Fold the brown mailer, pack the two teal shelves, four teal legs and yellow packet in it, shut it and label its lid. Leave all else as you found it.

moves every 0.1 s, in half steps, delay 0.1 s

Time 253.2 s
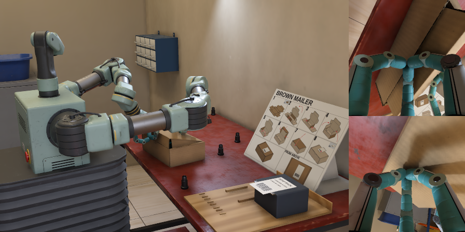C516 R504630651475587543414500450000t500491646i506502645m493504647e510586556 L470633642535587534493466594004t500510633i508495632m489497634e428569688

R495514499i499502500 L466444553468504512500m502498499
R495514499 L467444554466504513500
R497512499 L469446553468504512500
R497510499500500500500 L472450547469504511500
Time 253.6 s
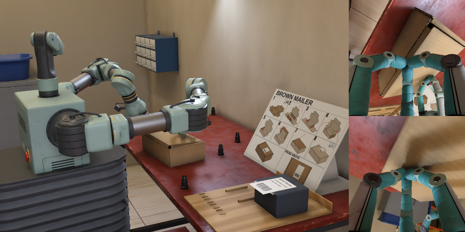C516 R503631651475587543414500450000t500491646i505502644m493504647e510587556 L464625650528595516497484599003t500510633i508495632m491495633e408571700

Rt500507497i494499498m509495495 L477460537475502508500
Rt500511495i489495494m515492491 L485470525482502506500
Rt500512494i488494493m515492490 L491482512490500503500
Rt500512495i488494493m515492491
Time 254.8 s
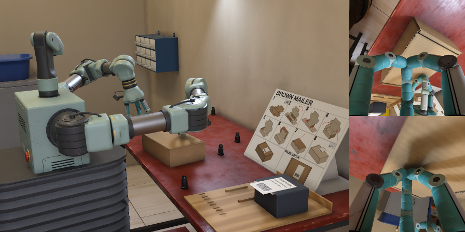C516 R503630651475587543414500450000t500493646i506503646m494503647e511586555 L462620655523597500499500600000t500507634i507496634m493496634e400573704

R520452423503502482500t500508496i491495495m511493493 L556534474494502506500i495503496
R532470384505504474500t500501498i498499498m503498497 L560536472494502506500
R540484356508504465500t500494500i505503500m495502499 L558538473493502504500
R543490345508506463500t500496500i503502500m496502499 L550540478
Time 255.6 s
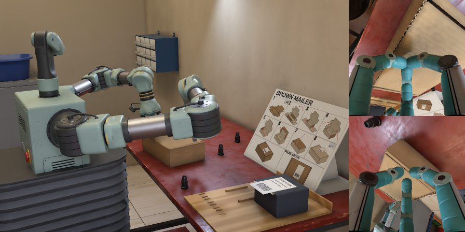C516 R517622608510586550418536456014t500485646i513507646m487507646e515579509 L476633649518598495501505600000t500507634i506496633m493496634e414581699

R542494346506504464500t500495500i505503500m496503500 L497526499
R542494346506506464500t500496500m496503500 L497516499
R542494346505506462500t500496500i504502500m496502500 L498508501
R540498347505506462500t500497500i503502500m497502500 Lt500494496i493505495m508505494
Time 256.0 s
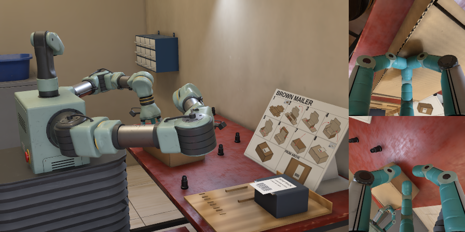C516 R525622582530579553426555460025t500479646i517510646m482510646e507582481 L476636649519598495501505600000t500507633i506496633m493496634e414583700

R540502347505508462500 Lt500492495i490507493m511506492
R538506348506508464500
R535510347508508463500t500499500 Lt500492495m511506492
R534514348508508463500
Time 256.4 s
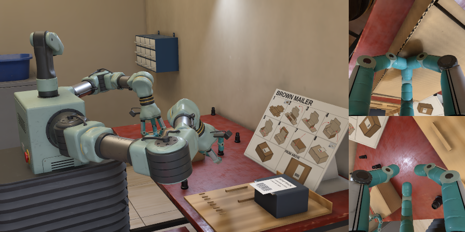C516 R531622559547570554437569465029t500478646i519511646m481511646e494586461 L476636649519598495501505600000t500506633i505496632m494496633e414584700

R533516346508510463500 L498504501
R534518348508510463500
R541524353508510463500e364512431 Le503504501
R550530364510510462500
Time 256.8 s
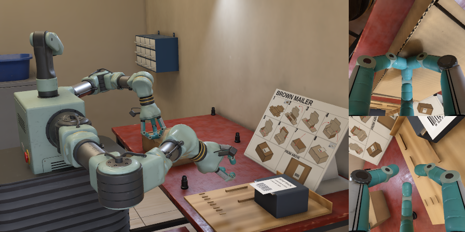C516 R538625532564555554453583472030t500477646i520511646m481512646e469591441 L476636649518598495501505600000t500506633i505496632m494496633e414584700

R555534393509508464500
R553538425509506472500
R535528461506502483500
R517512485504502491500
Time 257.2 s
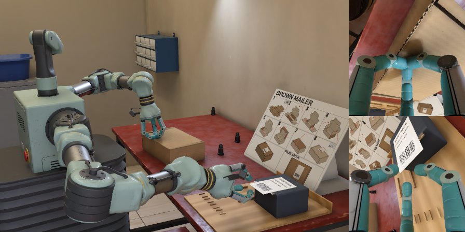C516 R548631514575538554469592479030t500477646i520511646m481512646e454594435 L476636649519598495501505600000t500506633i505496633m494496633e414584700

hold
hold
hold
hold
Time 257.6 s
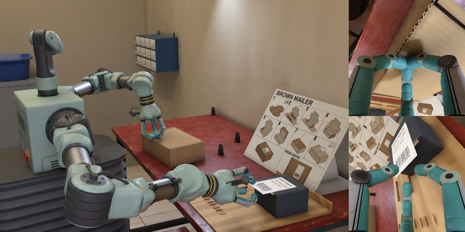C516 R549632513577536553471593480030t500477646i520511646m481512646e453596435 L476636649519598495501505600000t500506633i505496633m494496633e414584700

hold
R499496503
R500496504
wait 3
R506500506
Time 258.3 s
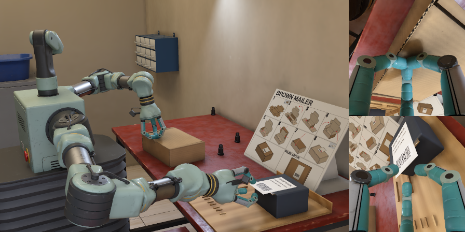C516 R549632514577536553471593480030t500477646i520511646m481512646e454597435 L476636649518598495501505600000t500506633i505496633m494496633e414584700

R513506511
R522508517
R526508520
R526504520
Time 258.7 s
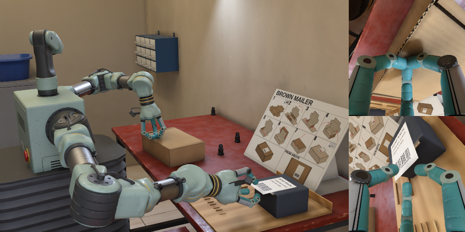C516 R552633516577536554471593480030t500477646i520511646m481512646e456597436 L476636649519598495501505600000t500506633i505496633m494496633e414584700

R523500519
R516496516
R511496510
R504496507
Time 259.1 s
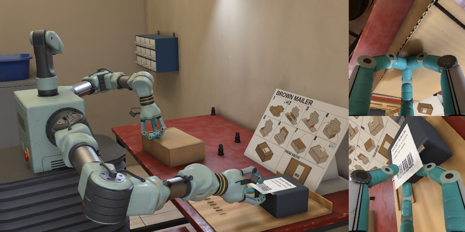C516 R556634519577536554471593480030t500477646i520511646m481512646e462597438 L476636649518598495501505600000t500506633i505496633m494496633e414584700

hold
hold
Rt500504500i497498500m502498500
Ri496498500m503498500
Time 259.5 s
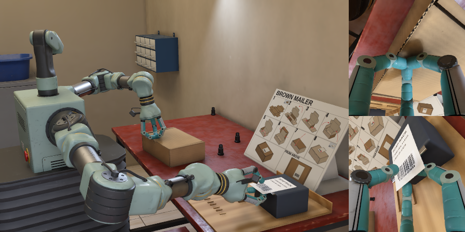C516 R557634519577536553471593480029t500477646i519511646m481511646e463597439 L476636649519598495501505600000t500506633i505496633m494496633e414584700

Rt500504500
Rt500504500i496498500m503498500
Rt500504500i496498500m503498500
Rt500504500i496498500m503498500
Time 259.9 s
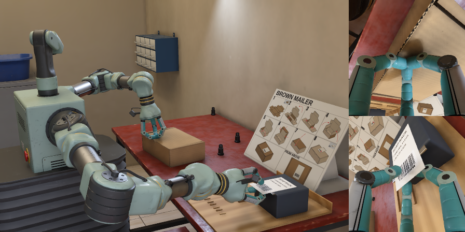C516 R557634519577536553471593480019t500483646i515509646m484509646e463597439 L476636649519598495501505600000t500506633i505496633m494496633e414584700

Rt500504500i496497500m504498500
Rt500504500i496497500
Rt500504500i496497500m504498500
Rt500504500i496498500m504498500
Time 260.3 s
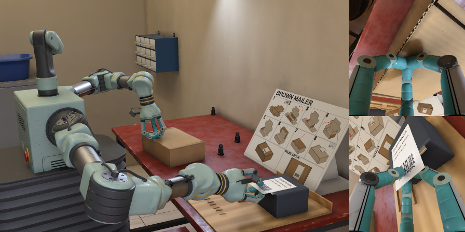C516 R557634519577536553471593480009t500488646i510506647m488507646e463597439 L476636649519598495501505600000t500506633i505496633m494496633e414584700

Rt500504500i496498500m504498500
Rt500505500i495497500m504498500
Rt500499500m504498500
R498496501i495497499m504497500
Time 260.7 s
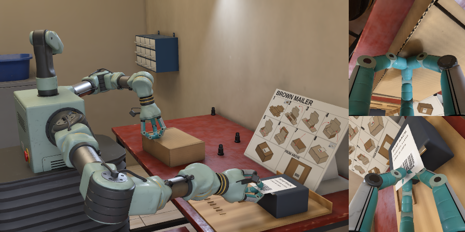C516 R557634519577535553471593480003t500490647i508505648m491506647e463597439 L476636649519598495501505600000t500506633i505496633m494496633e414584700

Rm505497500
Rt500506498i494497496m504497497
Rt500510496i489494493m508495494
Rt500514494i484491489m513493490
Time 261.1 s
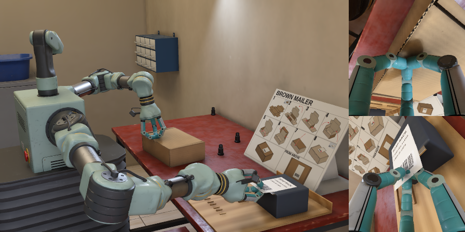C516 R557633519577535553471593480000t500490647i506503647m494504647e463597439 L476636649519598495501505600000t500506633i505496633m494496633e414584700

hold
hold
hold
R497494499 L498498504
R497488499 L496488505
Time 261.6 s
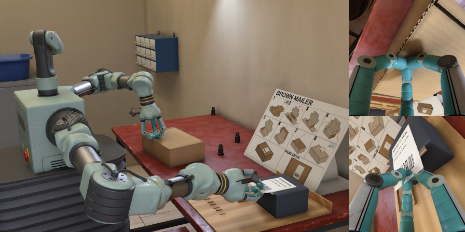C516 R557633519577535553471594480000t500491647i505504647m494504646e463597439 L476636649519598495501505600000t500506633i505496633m494496633e414584700

R497478499 L493470509
R495466499 L492454514
R490450494 L491444528498500497500
R484438493 L496448544496500498500m511506491
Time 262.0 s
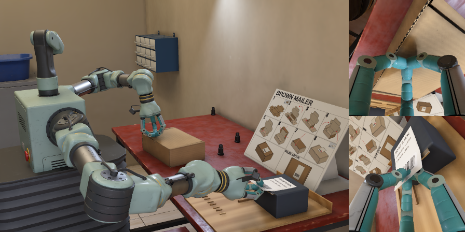C516 R557630519577536553471593480000t500492647i505503647m494504646e462596438 L476632651519598495501505600000t500506633i505496633m494496634e412580700

R483428494 L499454561494502497500
R478426506499498503500 L503460572494502497500t500494496i492505494m509505493
R474436539498498508500 L504464579492502495500t500495497i494504496m507504495
R466450576495496515500 L504464579492502495500t500498498i497502498m504502497
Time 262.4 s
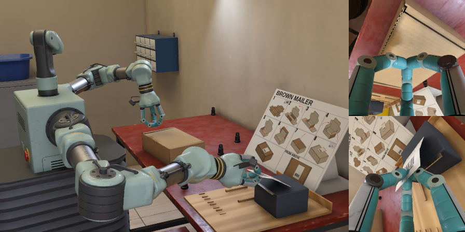C516 R554619518576536554470593480000t500492647i505503647m494504646e459594437 L476624661520598491502509600000t500506633i505496633m494496634e404578703

R461464611493494520500 L503466577492500495500
R458470629494494522500 L503468572492500495500
R456474637493494523500 L501474557495500496500t500499498i498501498m503501497
R455476640493494523500 L500480539t500502499i501499499m500499498
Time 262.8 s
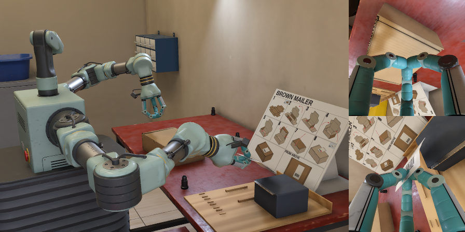C516 R548614534571545554462589476000t500492647i505503647m494504646e470591442 L477619672522597487502513599000t500507633i506496633m493496634e400577704

R455476640493494523500 L498488520499500498500t500503500i503498500m498498499
R455478640494494525500e616450610 L498494508t500503500
R455478640494494525500e608442624
R454478639494494525500e596438632
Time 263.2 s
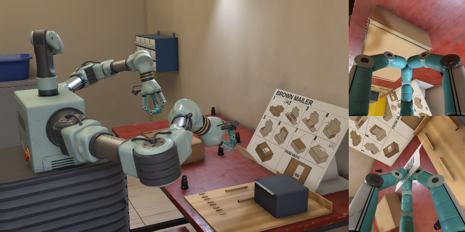C516 R541610558562557555451582471000t500492647i505503647m494504646e490584457 L477617677524596486503514599003t500510633i508495633m492495633e398577705

R450478636496496521500 Lt500499500
R445480635497496518500
R435484631 Li500501500
R431488627500498507500e549458643 Lm501501500
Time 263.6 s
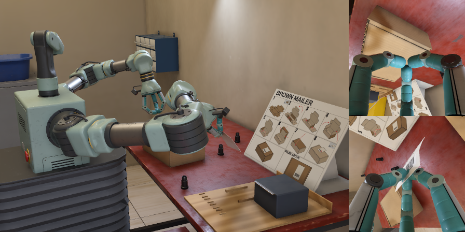C516 R532608581552566554441574467000t500492647i505503647m494504646e505574479 L477617678524596486503514599005t500510633i509494633m491494633e397577705

R422490625e539460644
R418492620504498500500e525464650
R412494619504500495500e517466655
R410494615506500494500e503466658
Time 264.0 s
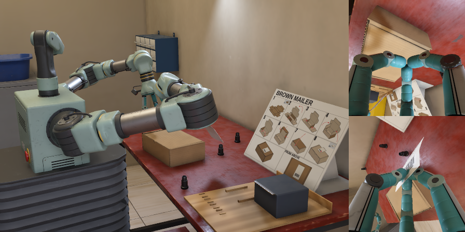C516 R520606603549568555439572467000t500492647i505503647m494504646e512567504 L477617678524596486503514599003t500510633i509495633m492495633e397577705

R408496616506500494500
R410500615506500494500
R412508614504500495500
R419514610
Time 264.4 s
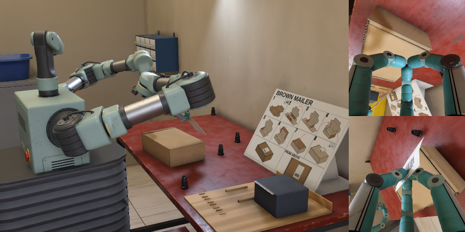C516 R505606624552564557441575469000t500492647i505503647m494504646e512561531 L477617678524596486503514599003t500510633i509495633m492495633e397577705

R433516591
R451514566502500499500
R474508534
hold
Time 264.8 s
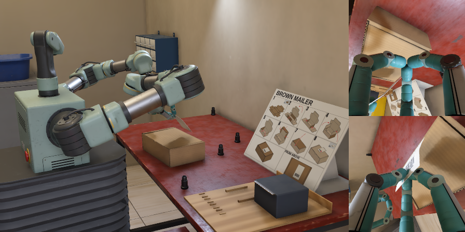C516 R492609642553563557442576470000t500492647i505503647m494504646e505560556 L477617678524596486503514599003t500510633i509495633m492495633e397577705

hold
hold
hold
hold
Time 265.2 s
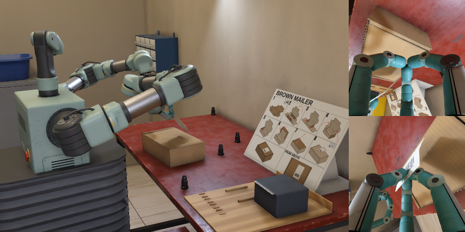C516 R492609643553563557442576470000t500492647i505503647m494504646e505560556 L477617678524596486503514599003t500510633i509495633m492495633e397577705

hold
hold
R499498494
hold
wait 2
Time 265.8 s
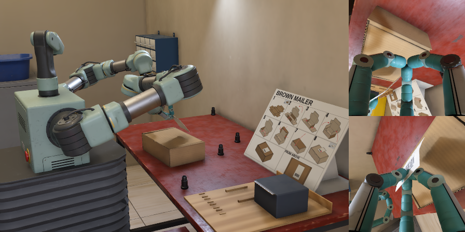C516 R492609642553563557442576470000t500492647i505503647m494504646e505560556 L477617678524596486503514599003t500510633i509495633m492495633e397577705

hold
R502506499
R505514501498498501500 L500498496
R508526505 L509500488
R508532505497496499500e505518504 L521504476499502503500
R500534500e501514509 L544512456500502507500
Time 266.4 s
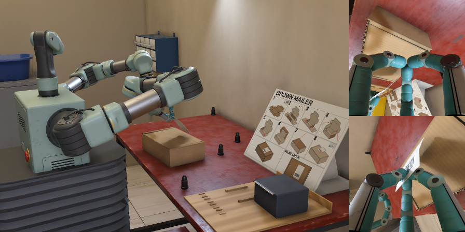C516 R492612643552563557442576469000t500492647i505503647m494504646e506563556 L478617677524596486503514599003t500510633i509495633m492495633e399577704

R492532495501498497500e498502508 L561520438500500512500
R485528490e492498514 L577526422501500513500
R481528488e494498513 L583528416501500513500
R480528486 L586528413500500512500
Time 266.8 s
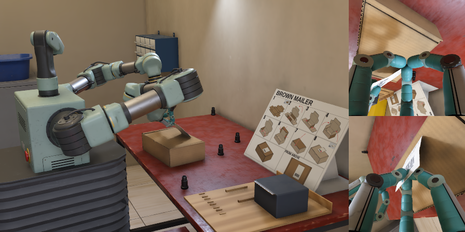C516 R492618643552563558444576468000t500492647i505503647m494504646e505563557 L486621669518597485502515599003t500510633i509495633m492495633e411576700

R480530486 L582528415500500512500
R481530488 L570530426502500511500
R484530489e495506515 L554532443504500511500
R488522491e493496511 L531532466507500508500
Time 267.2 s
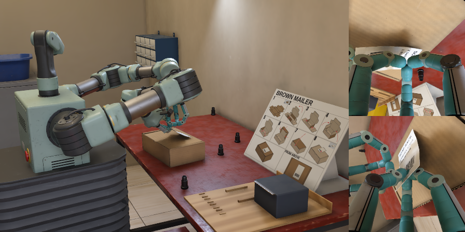C516 R489623641552563558444576468000t500492647i505503647m494504646e505564560 L501626655510598485501515599003t500510633i509495633m492495633e429577689

R491514493e494490506 L513534483509500507500
L501534495510500506500
R496502498 L501532497510500506500
L501526497509500504500
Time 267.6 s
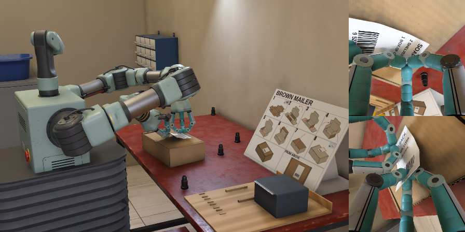C516 R487627640552563558444576468000t500492647i505503647m494504646e503562562 L504633651505599490501510600003t500510633i509495633m492495633e437579683

L499518498
L498508497503500501500
Li499500500
hold
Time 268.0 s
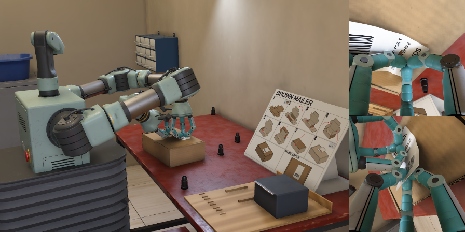C516 R487627640552563558444576468000t500492647i505503647m494504646e503563562 L505636651504600493501507600002t500509632i508495633m492495633e438579682

hold
Rt500506497i492496495m506496496
Rt500501500i499500500m501500500 Lm499500500
Rt500498500i501501500m499501500 Lt500501501
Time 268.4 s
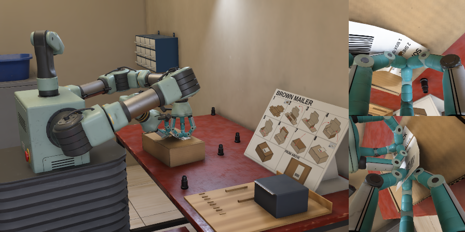C516 R487627640552563558444576468000t500492647i506503647m494504646e503563562 L505636651504600494501506600002t500509632i508495633m492495633e438579682

Rt500497500i503501500m498501500
Rt500496499i504502499m497501499
Rt500493500i509505500m494503500 Li501500500
Ri510505500m494503500
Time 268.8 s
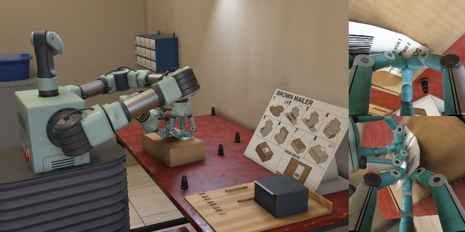C516 R487627640552563558444576468004t500488647i507505647m492505646e503563562 L505636651504600494501506600002t500509632i508495633m492495633e438579682

Rt500496500i511505500m493503500 Lt500502502
Rt500497501i509504501m495502501
Rt500497501m498501501
hold
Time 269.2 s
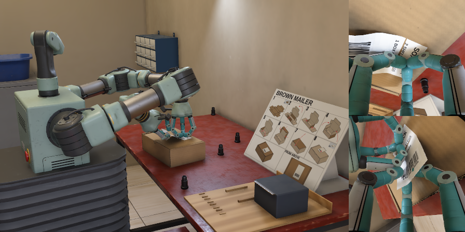C516 R487627640552563558444576468020t500485646i518510646m485509646e503563562 L505636651504600494501506600002t500509632i508496632m492495632e438579682

Rt500496501m501499500 L497502499t500503502
R498496497498500501500i500499500 Lm501500500
R496492493496498505500t500496501
R495486487493496511500t500496501i499499500 Lt500503503
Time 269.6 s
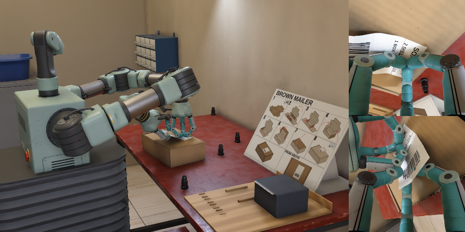C516 R487627640552563558444576468021t500484646i518511647m485509647e503563562 L505636651503600493501507600002t500509632i508496632m492495632e438579682

R491478477490492518500i498499500 Li501499501
R495474464485486523500t500494501i499500500m498501500
R505474449479476524500t500498500
R519478438477468520500t500497500i503502499m495503500 L496502498t500504504m499500501
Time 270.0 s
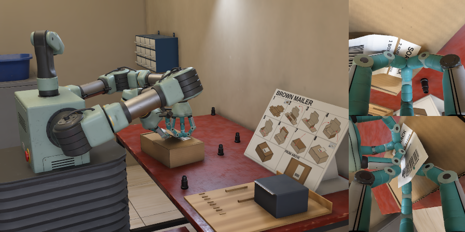C516 R486624637542572556438568460025t500478647i519510648m484509647e507562552 L505636651504600493501507600002t500509632i508495632m492495632e438579682

R531482431476462519500 L492504495500502500500m499500500
R542488433479460519500t500495500i507505499m493504500 L482504490500506500500t500503502i501500501
R549498441482460525500i506504499m495503500 L471504482500512500500i500501500
R553508452487464529500t500493500i508505499m494504500 L462506478500514500500t500502502
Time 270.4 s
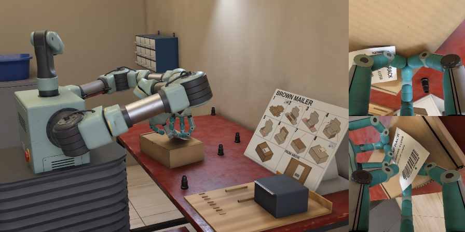C516 R491622625521583552442554438034t500475647i523513646m479512647e513564532 L503636650504600494503506600004t500510633i509495633m492495633e437579683

R558518464491470536500i504503500m495503500 L455506475500516500500
R560524472492474537500t500493500i505503501m494504500 L453506475500516500500
R561528478493478539500 L450506474500518500500
R548530483494482534500m497502500 L450506474500518500500t500501502
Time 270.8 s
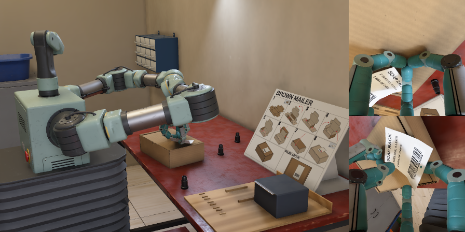C516 R499625619498587549445540427047t500469647i528517646m473515647e515571522 L498636646504600494511505599004t500510633i509495633m491495633e435579685

R531532489497488523500i502501500 L450506474500518500500
R513534495500494512500 L451506476500516500500
R503536498 L453506479500516500500
R499532498 L455506491498512501500i500499500
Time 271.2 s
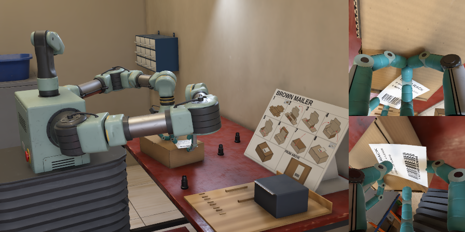C516 R506631617480586546446529421054t500466647i531518647m470517647e516580519 L489636642505600495522504597003t500509632i508496633m491495633e431580689

R497524499 L459506513499508503500
R497514499i501500500 L477504532t500502503
L504502542
Ri499500500 L534502545
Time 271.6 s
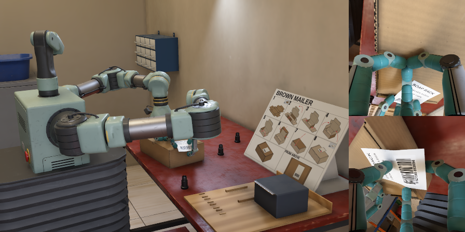C516 R505635617480586546446530421054t500465647i531517646m469517646e517581519 L484637643504600494526504596002t500508632i508495632m491495633e428580691

Ri499500500 L555502542t500504503
Rt500501499 L564502541
Rm502501500 L568502541t500505504
L565502536i501501501
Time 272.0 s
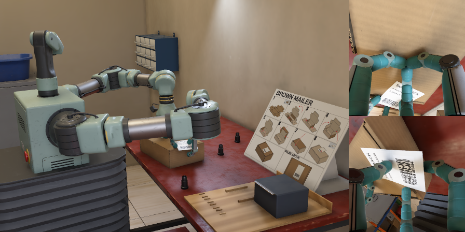C516 R506635617479586547446530421054t500465647i530518646m469516646e517582519 L491636650503600494526505596002t500508632i508495632m491495632e429579690

R498506501m502502501 L563502524
Rm503502501 L554502501t500506504
L546504475
Rt500501500m503503501 L534504455t500506504
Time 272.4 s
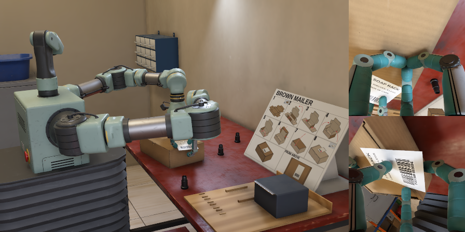C516 R506635617479586547446530421054t500465646i530518646m469516646e517582519 L502636654503600494526505596003t500509632i509495633m491495632e435578685

L523504445
Rm503503501 L502506443
L472508449t500502503
Rm504503501 L448508454i499500499
